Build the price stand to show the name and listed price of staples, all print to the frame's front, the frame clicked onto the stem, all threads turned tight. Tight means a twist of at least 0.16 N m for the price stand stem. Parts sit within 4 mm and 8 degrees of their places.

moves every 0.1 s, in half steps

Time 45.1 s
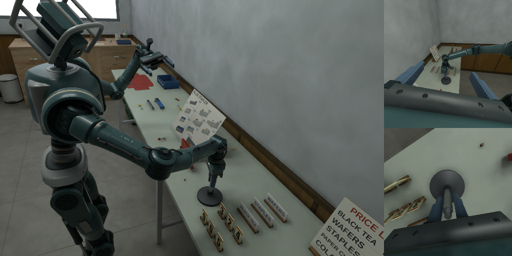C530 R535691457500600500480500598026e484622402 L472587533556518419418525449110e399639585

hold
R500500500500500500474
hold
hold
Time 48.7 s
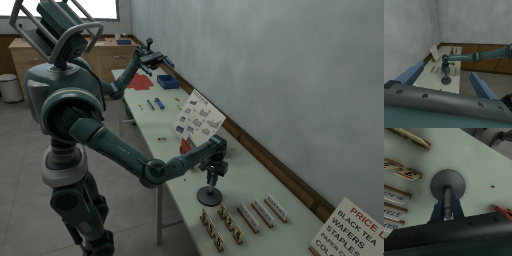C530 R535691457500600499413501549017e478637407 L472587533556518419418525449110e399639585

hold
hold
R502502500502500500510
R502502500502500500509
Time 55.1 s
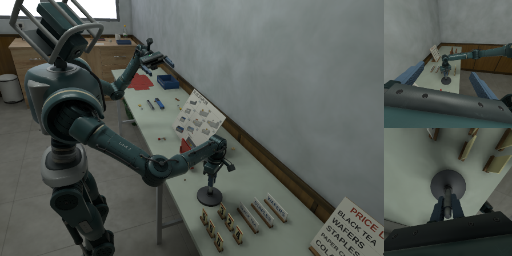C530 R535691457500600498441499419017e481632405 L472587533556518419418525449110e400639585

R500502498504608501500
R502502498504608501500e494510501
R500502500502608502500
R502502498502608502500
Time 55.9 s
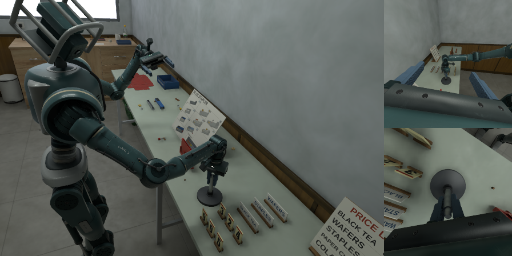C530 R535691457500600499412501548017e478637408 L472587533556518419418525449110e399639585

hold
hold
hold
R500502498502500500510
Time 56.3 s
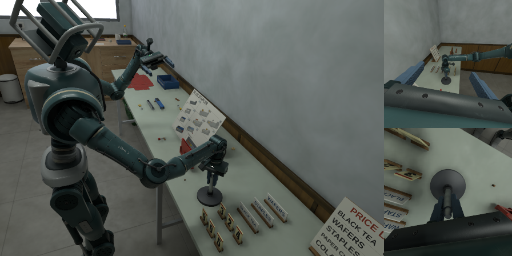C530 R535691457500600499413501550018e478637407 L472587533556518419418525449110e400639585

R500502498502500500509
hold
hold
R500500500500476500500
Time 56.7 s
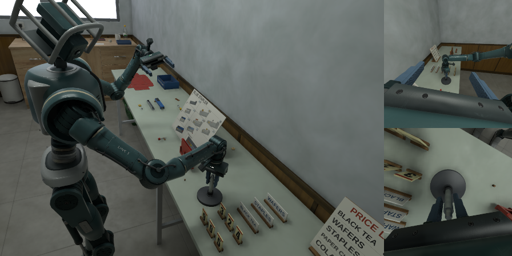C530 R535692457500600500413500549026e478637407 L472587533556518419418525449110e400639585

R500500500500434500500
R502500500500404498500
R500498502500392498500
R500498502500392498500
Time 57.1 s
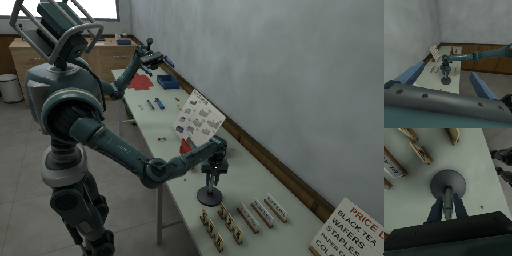C530 R535691457500600500401500483026e479635406 L472587533556518419418525449110e400639585

R500498500500392498500e509480492
R500500498500392498500
R500500500500392498500
R498502502500392500500
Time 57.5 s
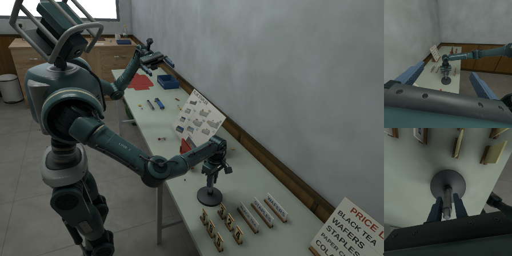C530 R535692457500600500441500419026e480632405 L472587533556518419418525449110e399639585

R502500502500390498500
R502498500500392498500
R500500500500392498500e507484495
R498500500500392498500
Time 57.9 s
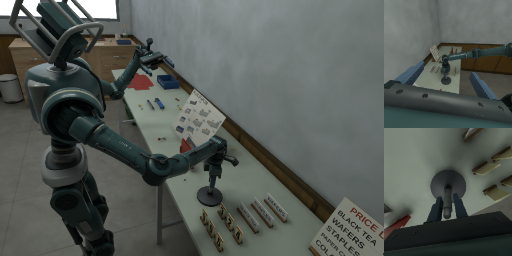C530 R535692457500600500515500401026e481630404 L472587533556518419418525449110e399639585

R500500500500392498500
R500500500500392498500
R500498500500392498500
R500500500500392498500
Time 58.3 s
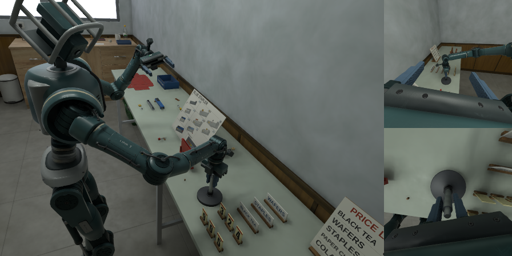C530 R535691457500600500580500440026e482628403 L472587533556518419418525449110e400639585

R500500500500390498500
R500500500500390498500e506486499
R500500500500392498500
R500500500500392498500
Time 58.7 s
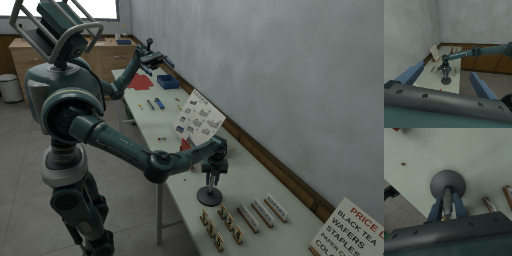C530 R535691457500600500599500513026e483625403 L472587533556518419418525449110e399639585

R500500502500392498500
R500500502500392498500
R500500502500392498500
R500500500500390498500e504488497
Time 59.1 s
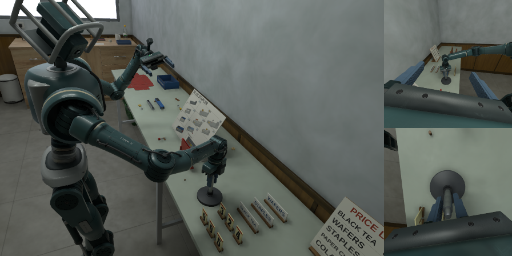C530 R535692457500600500561500579026e483624403 L472587533556518419418525449110e399639585

R500500500500390498500
R500500500500392498500
R500500500500392498500
R500500500500414498500
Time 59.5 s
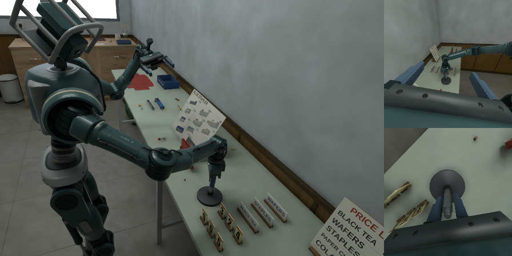C530 R535692457500600499498501600026e484623403 L472587533556518419418525449110e400639585

R500500500502456498500
R500500500502488500500
hold
R500500500500502500474
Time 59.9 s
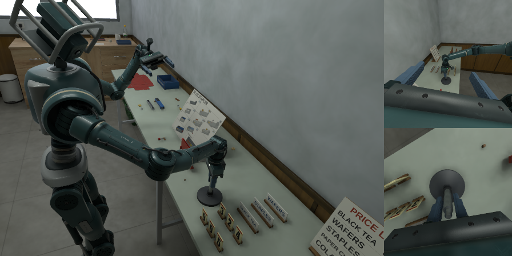C530 R535692457500600500478500598026e484623402 L472587533556518419418525449110e400639585

hold
hold
hold
R498500500502522502500
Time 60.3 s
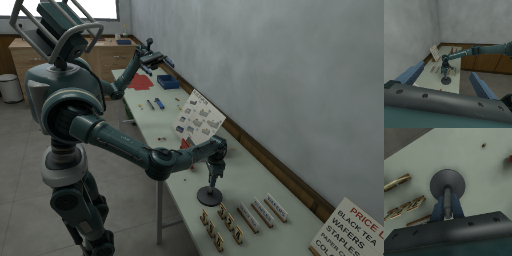C530 R536692457501600499480501598017e484623403 L472587533556518419418525449110e400639585

R498500500502564502500e502498500
R498500500503596504500
R498500500503606504500
R498500500503608504500
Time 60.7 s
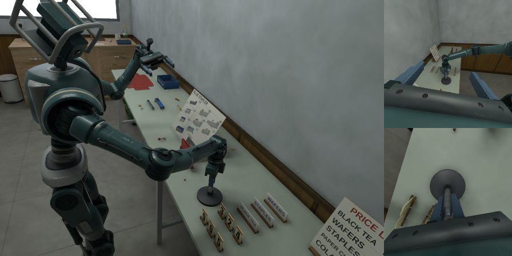C530 R536692456501600498544501590017e484623403 L472587533556518419418525449110e400639585

R498500502505608503500
R498500502505608503500
R500500502504608501500
R500500500502610502500
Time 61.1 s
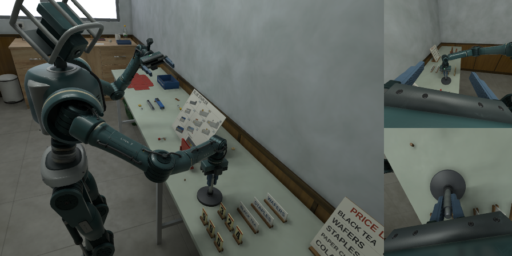C530 R535692457500600498594500533017e483625403 L472587533556518419418525449110e400639585

R500500500502608502500e498504498
R500500500502608502500
R500500500502608502500
R500500500502610502500
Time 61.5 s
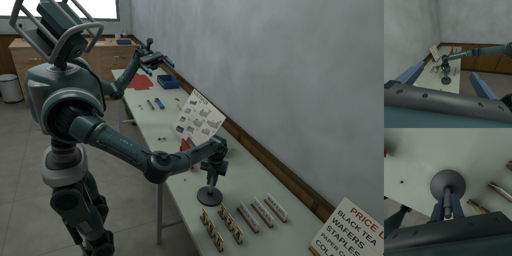C530 R535692457500600499594499466017e483627404 L472587533556518419418525449110e399639585

R500500500502610502500
R500500500502608502500
R500500500502608502500e498506500
R500500500502608502500
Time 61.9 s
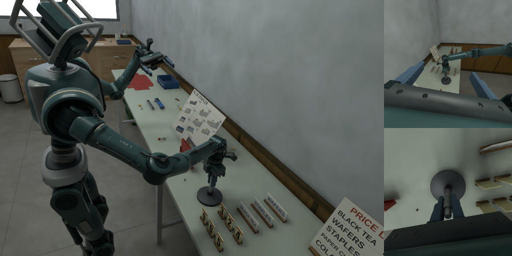C530 R535692457500600498534498406017e482629404 L472587533556518419418525449110e399639585

R500500500504608501500
R500500500504608501500
R500500500504608501500
R500500500504608501500
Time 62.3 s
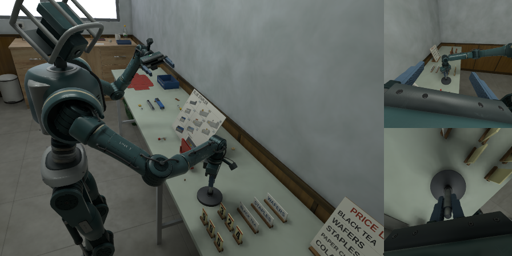C530 R535692457501600498459499409017e481631405 L472587533556518419418525449110e399639585

R500500500504608501500e496508501
R500500500504608501500
R500500498504608501500
R500502498504610501500
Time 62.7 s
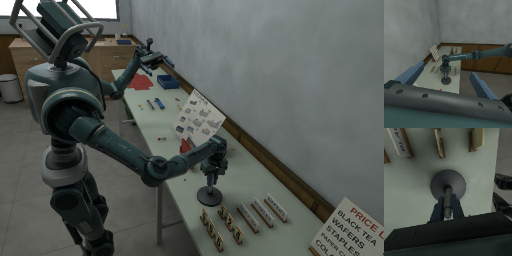C530 R535692457500600499407500464017e480633406 L472587533556518419418525449110e399639585

R500502500504610501500
R500502498502608502500
R500502498502608502500e494512501
R500502498502586502500
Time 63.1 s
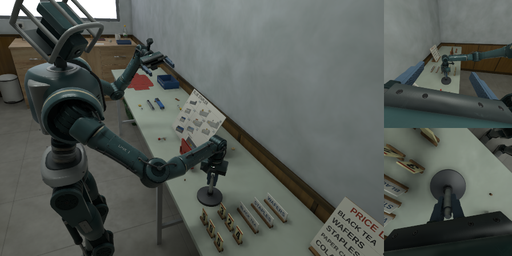C530 R535692457500600499405500530017e479636407 L472587534556518419418525449110e399639585

R500502498502544502500
hold
hold
R499500496502500500510
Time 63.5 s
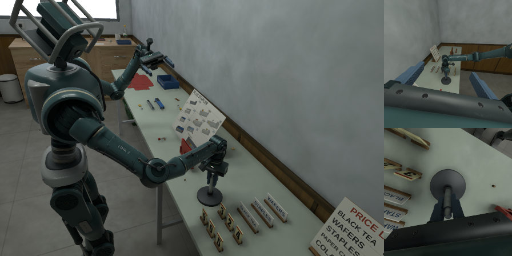C530 R535692457500600499413501549018e478637408 L472587533556518419418525449110e400639585

R499500496502500500509
hold
hold
R500502502500492500500
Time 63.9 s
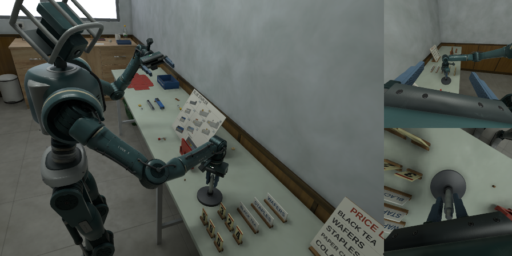C530 R535692457500600500413500549026e478637407 L472587533556518419418525449110e400639585

R500502502500456500500
R500500502500416500500
R500498500500396498500
R500498500500394498500e506482491
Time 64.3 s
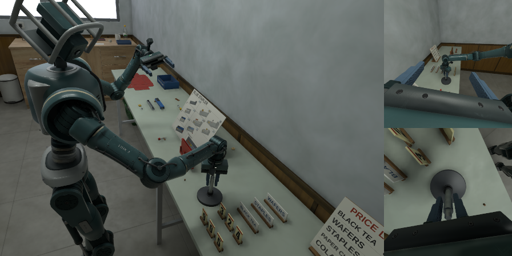C530 R535692457500600500400500492026e479636406 L472587533556518419418525449110e400639585

R500500500500392498500
R500500500500392498500
R500500502500392498500
R500498502500392500500
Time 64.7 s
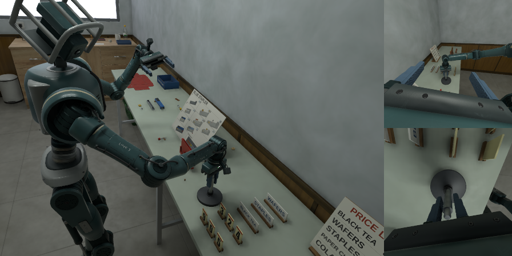C530 R535692457500600499434500425026e480633405 L472587533556518419418525449110e399639585

R500500500500392500500
R500500500500392498500e507484493
R500500500500392498500
R500500500500392498500
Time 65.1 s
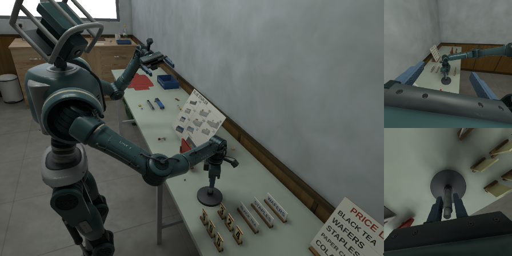C530 R535692457500600499506499400026e481630404 L472587533556518419418525449110e399639585

R500500500502392498500
R500500500500392498500
R500500500500392498500
R500500502500392498500e506486499
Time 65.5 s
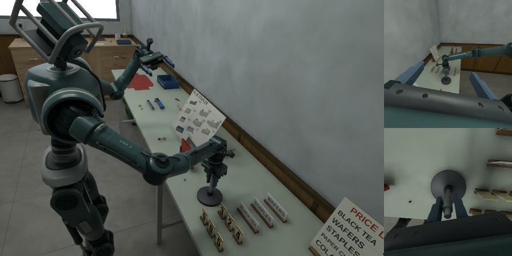C530 R535692457500600500574500433026e482628404 L472587533556518419418525449110e400639585

R500500500500392498500
R500498500500392498500
R500500500500392498500
R500500500500392498500
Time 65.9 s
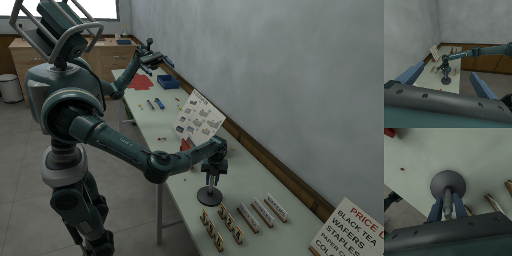C530 R535692457500600500600500504026e483626403 L472587533556518419418525449110e399639585

R500500500500392498500
R500500500500392498500e506486499
R500500500500392498500
R500498500500392498500
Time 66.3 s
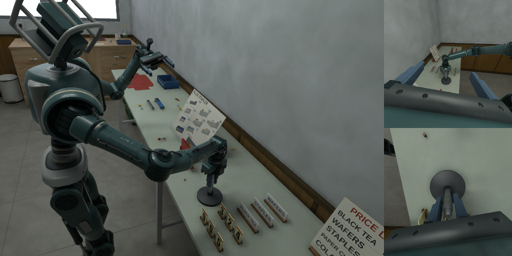C530 R535692457500600500569500572026e484624403 L472587533556518419418525449110e399639585

R500500500500392498500
R500500500500392498500
R500500500500392498500
R500500502502398498500
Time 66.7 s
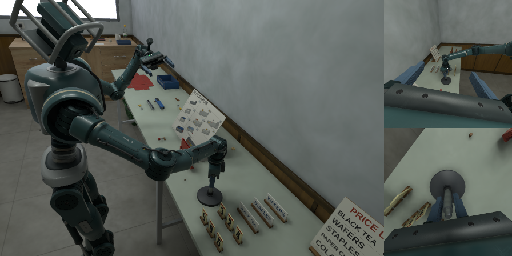C530 R535692457500600499499501600026e484623403 L472587533556518419418525449110e400639585

R500500500502434498500
R500500500500474500500
hold
R500500500500500500474
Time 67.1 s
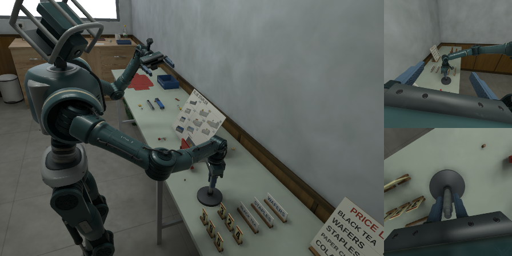C530 R535692457500600500479500598025e484623403 L472587533556518419418525449110e400639585

hold
hold
hold
R498500502502508500500e502494498
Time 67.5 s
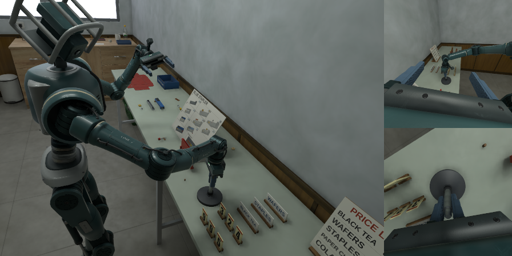C530 R535692457500600499479501598017e484623403 L472587533556518419418525449110e400639585

R498500502502546502500
R498502500502588502500
R498502500503610504500
R498502500503614504500
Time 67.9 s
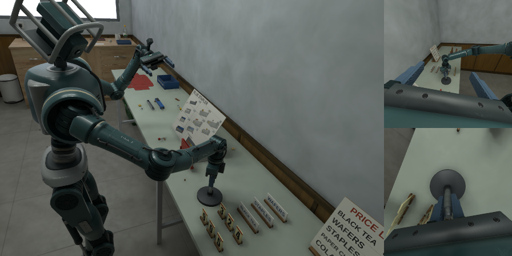C530 R535692457501600498539501592017e484623403 L472587533556518419418525449110e399639585

R498502500503614504500
R500502502505614503500e498506498
R500502500504614501500
R500502500502616502500
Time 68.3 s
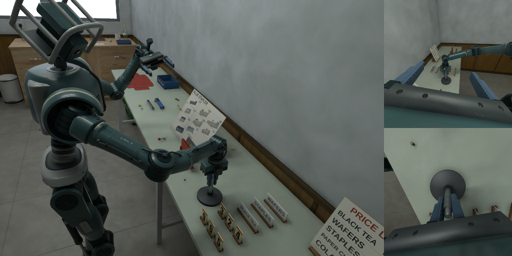C530 R535692457500600498594500534017e483624403 L472587533556518419418525449110e400639585

R500502500502616502500
R500502500502614502500
R500502500502614502500
R500502500502614502500e496506499
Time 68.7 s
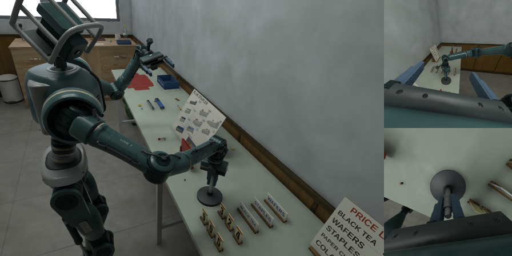C530 R535692457500600498589499455017e483627404 L472587533556518419418525449110e400639585

R500502500502614502500
R500502500502614502500
R500502500502616502500
R500502500504614501500
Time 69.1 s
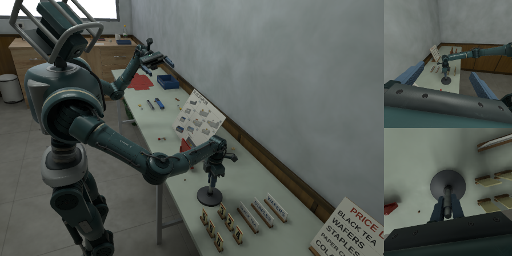C530 R535692457500600498537498407017e482629404 L472587533556518419418525449110e399639585

R500502500504614501500
R500504500504614501500e498508498
R500504500504616501500
R500504498505616503500
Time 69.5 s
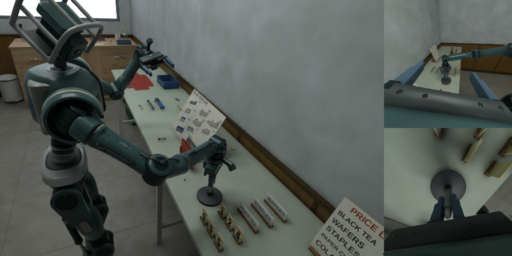C530 R535692457501600498448499414017e481631405 L472587533556518419418525449110e399639585

R500504498505614503500
R500504498504610501500
R500504498502594502500
R500504498502578502500
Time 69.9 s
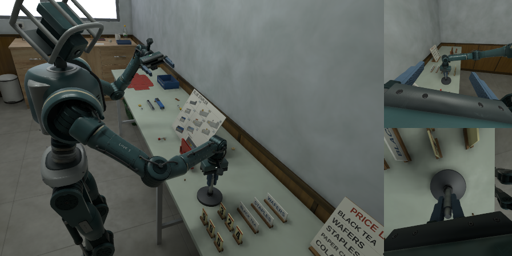C530 R535692457500600499405500470017e480634406 L472587533556518419418525449110e399639585

R500504498502568502500
R502504498502566502500
R502504498502566500500e498504498
R500504498500566500500
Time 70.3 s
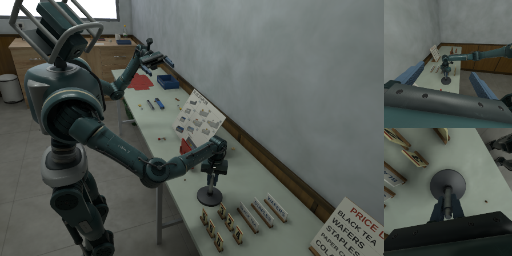C530 R535692457500600500401500516018e479635406 L472587533556518419418525449110e400639585

R500504498500566502500
R500504498500562502500
R500504498500540500500
R502504500498516502500
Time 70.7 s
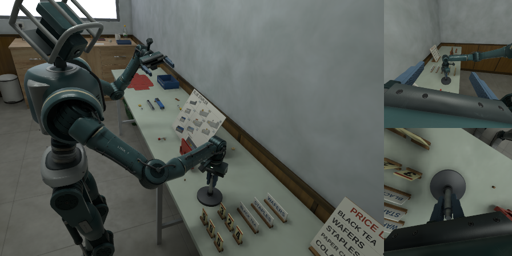C530 R535692457501600500412501548018e478637407 L472587533556518419418525449110e399639585

hold
hold
R502502500500500500500
hold
hold
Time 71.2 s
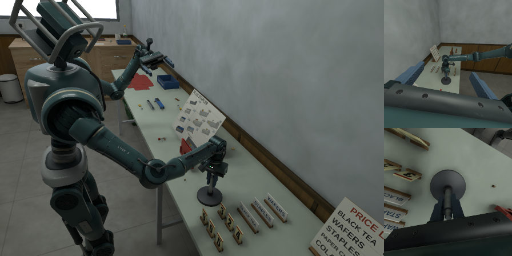C530 R535692457500600500413500549017e478637407 L472587533556518419418525449110e399639585

hold
R500500500
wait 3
R500500500500500500510
R500500500500500500509
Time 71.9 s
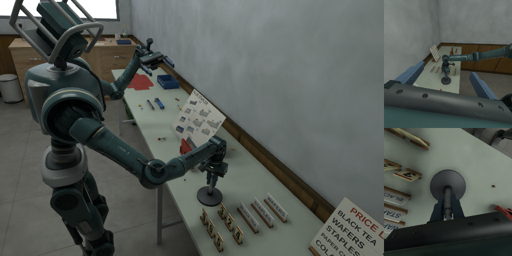C530 R535692457501600500413500549019e478637407 L472587533556518419418525449110e399639585

hold
hold
hold
R502502500500478500500
R502502500500446500500
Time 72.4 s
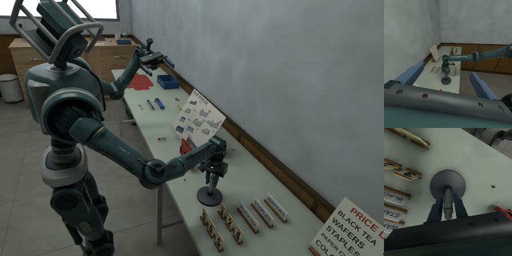C530 R535692457500600500410500544026e478637407 L472587533556518419418525449110e399639585

R502502500500424500500
R500500500500416498500
R500500500500436498500
R500500500500470500500
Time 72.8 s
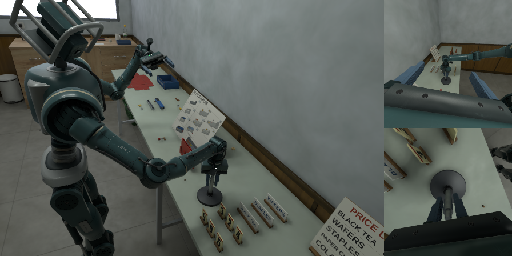C530 R535692457500600500400500493026e479635406 L472587533556518419418525449110e399639585

hold
R500500500500500500474
hold
hold
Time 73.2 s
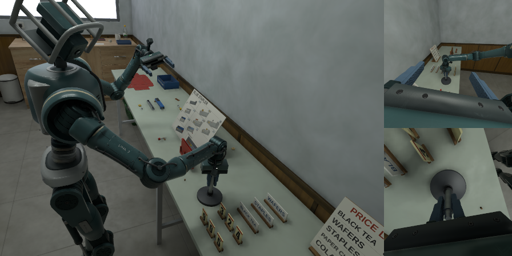C530 R535692457500600500400500490018e479635406 L472587533556518419418525449110e399639585

hold
hold
R500502500500514500500
R500502500500536500500
R500504500500552500500
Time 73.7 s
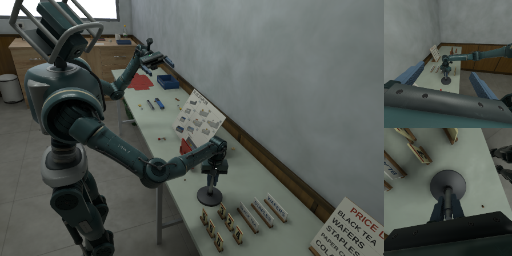C530 R535692457500600500400500501018e479636406 L472587533556518419418525449110e399639585

R500504500500558500500e498504502
R500504502500560500500
R502504502500558502500
R502504500500546502500
